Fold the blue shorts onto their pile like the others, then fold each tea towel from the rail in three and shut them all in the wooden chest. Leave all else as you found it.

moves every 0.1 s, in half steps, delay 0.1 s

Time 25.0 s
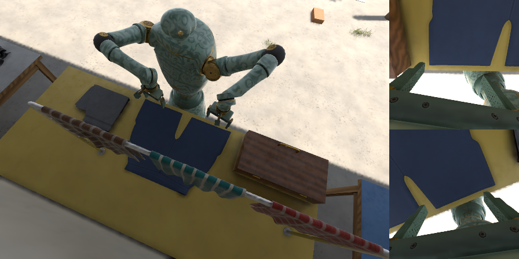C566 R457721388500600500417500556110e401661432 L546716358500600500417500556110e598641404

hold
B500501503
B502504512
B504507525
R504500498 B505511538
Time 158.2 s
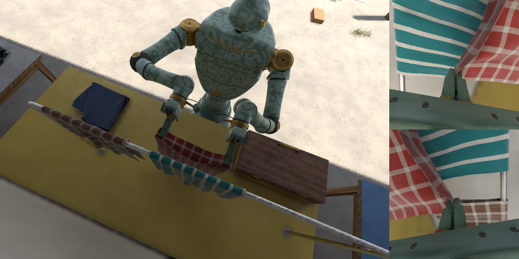C566 R480656310464524410491403478002e447662405 L540656286464524410509597522002e609695345

hold
hold
hold
L501498502
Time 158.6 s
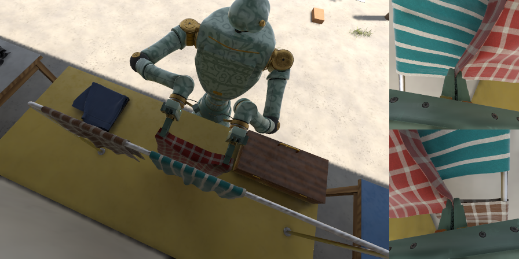C566 R480656310464524410491403477002e447662405 L540656286464524410509597522002e609695345

hold
hold
hold
hold
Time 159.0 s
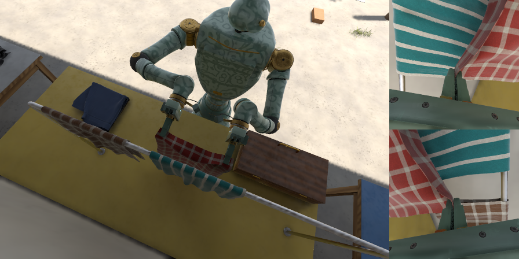C566 R480656310464524410491403477002e447662405 L540656286464524410509597522002e609695345

hold
hold
hold
hold
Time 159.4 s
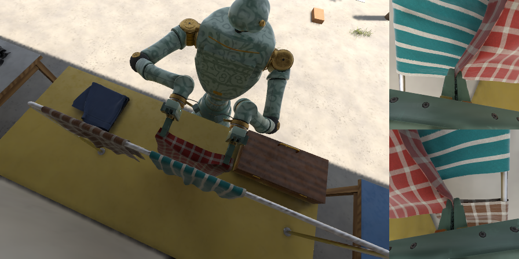C566 R480656310464524410491403477002e447662405 L540656286464524410509597522002e609695345

hold
hold
hold
hold
hold
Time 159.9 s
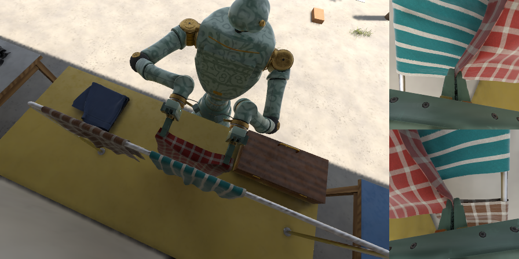C566 R480656310464524410491403477002e447662405 L540656286464524410509597522002e609695345

hold
hold
hold
Le515486494
Le538464481
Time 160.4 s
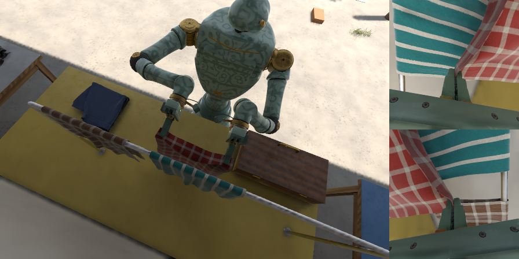C566 R480656310464524410491403477002e447662405 L540656286464524410509597522002e609695345

Le552446475
L503498501e552440475
Le549436478
Le545432482
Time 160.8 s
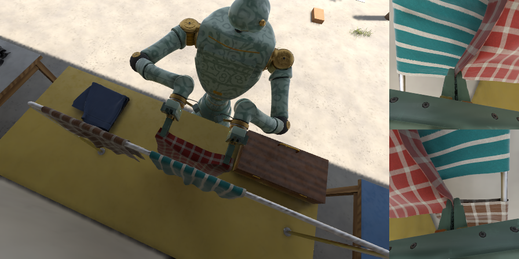C566 R480656310464524410491403478002e447662405 L540656286465524410509597522002e617685340

R501500502 L503500501e536440488
R502510505502500499500 L506510504504500498500e524468496
R504522509505500498500 L506522508505500498500
R505534515509500496500 L505534515510500498500
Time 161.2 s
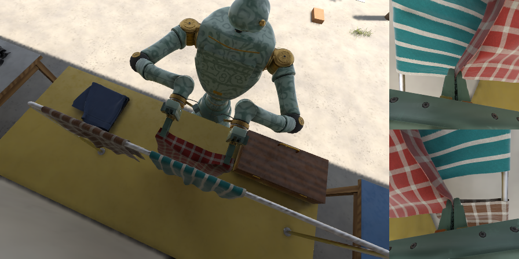C566 R480656310464524410491403477002e447662405 L540656286465524410509597522002e625674338

R507544521511500495500 L507544521512500497500
R510552528513500494500 L510552528515500494500
R514556536517500495500 L514556536516500493500
R516554541519500494500 L516554541518500492500
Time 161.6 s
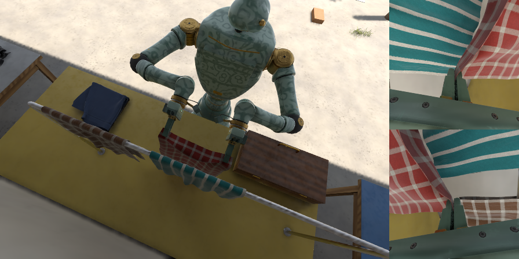C566 R481666314465532412488405470002e446666406 L542666290465533412512594531002e626678339

R517552543519500494500 L518552545518500492500
R518550547518500492500 L518550547519500494500
R519550548518500492500 L519548548519500494500e515510504
R520548550519500494500 L520548550518500492500
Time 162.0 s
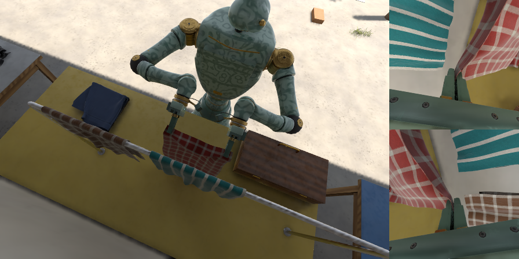C566 R485677323467545417483411458002e445669408 L545677299467545417517589542002e629682340

R520548550519500494500 L520548550518500492500
R519550548519500494500 L519550548518500492500
R519550548518502492500 L519550548518500492500
R518550547518502492500 L518550547518500492500e514500502
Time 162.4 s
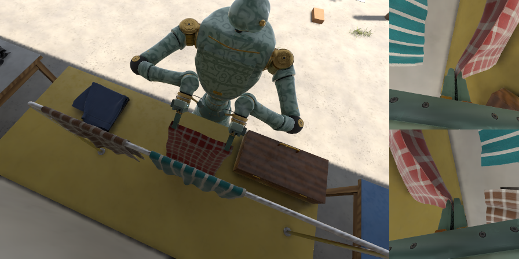C566 R489687333470557424479418447002e444672409 L549687309470557424521582553002e631684341

R518550547519500494500 L518550547519500494500e516496502
R518550547519500494500 L520550546519498494500
R519550548518500492500 L521550548518498492500
R519550548516500493500 L519550548518500492500
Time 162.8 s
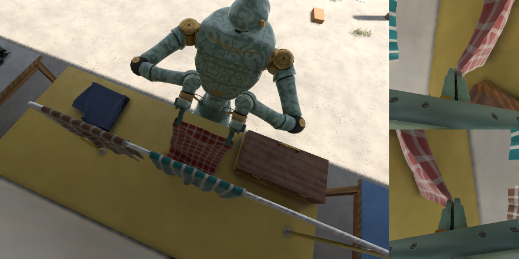C566 R493698343473568432475427437002e444674410 L553698319473568432525573563002e635685342

R519550548517500495500 L517550549518500492500
R518548547519500494500 L519550548518500492500
R518550547521500493500 L519548548518500492500
R519550548520500491500 L519548548521500493500
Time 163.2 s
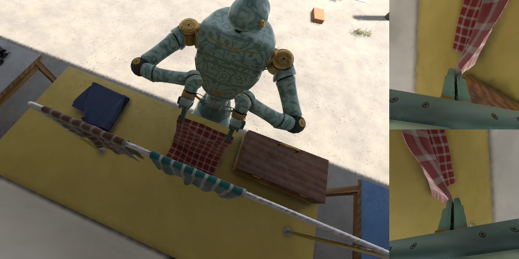C566 R497708353476577441471437428002e444676411 L557708329477578441529563572002e636687343

R520548550520500491500 L519548548521500493500
R520548550523500492500 L520550550522500490500
R520550550523500492500 L520548550522500490500
R520548550522500490500 L520550550522500490500
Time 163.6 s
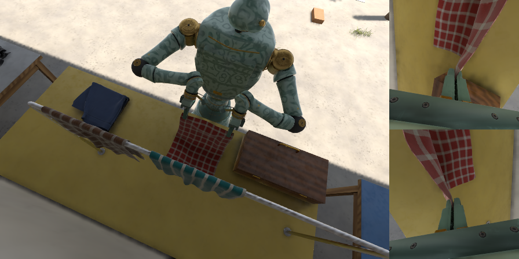C566 R501719363481586453468450420002e444679412 L561719339482586453532550580002e638689345

R520548550522500490500 L520548550523500492500
R520546550523500492500 L521546552523500492500e508522514
R520546550521500493500 L521546552520500491500
R521544552520500491500 L521546552520500491500
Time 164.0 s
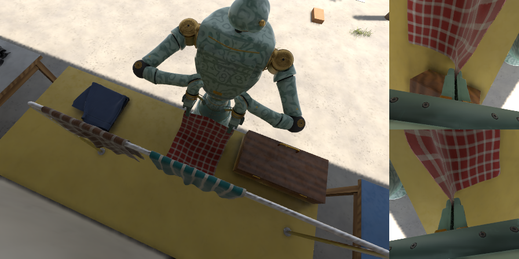C566 R505729373487594468465465413002e444683414 L565729349487594468534535587002e640692347

R521542552520500491500 L520544550521500493500
R518538547518500492500 L518538547519500494500
R517532538515500494500 L518532540515500494500
R511524530511500495500 L513522529511500495500
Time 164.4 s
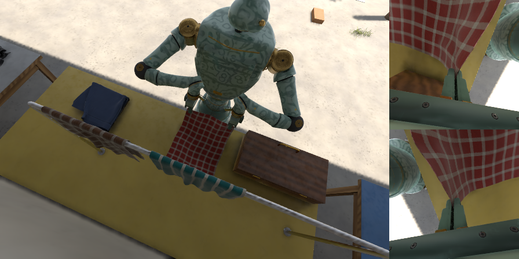C566 R509738384493598481463480409002e445688416 L569738360492598481536520591002e642696350

R508516523507500497500 L507514521507500497500
R505506511504500498500
L502502504502500499500
hold
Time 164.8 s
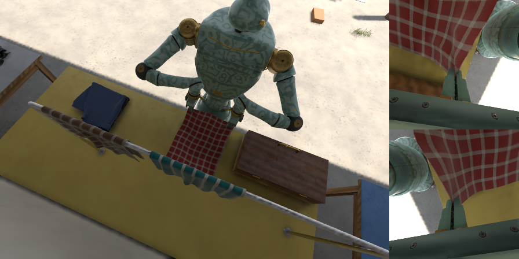C566 R511742388495599487463486408002e445690417 L571742364495599487536514592002e642698351

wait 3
L500500500
hold
L498500501
hold
hold
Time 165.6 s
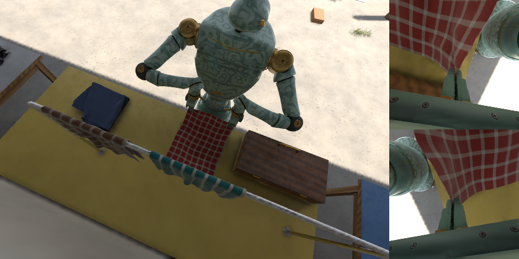C566 R511742388495599487463486408002e445690417 L571742364495599487537514592002e642698351

R494500496502500499500 L498498495502500499500
R489498490504498498500 L494498487504500498500
R482496479507500497500 L490496478505500498500
R477496473507500497500 L485496472507500497500
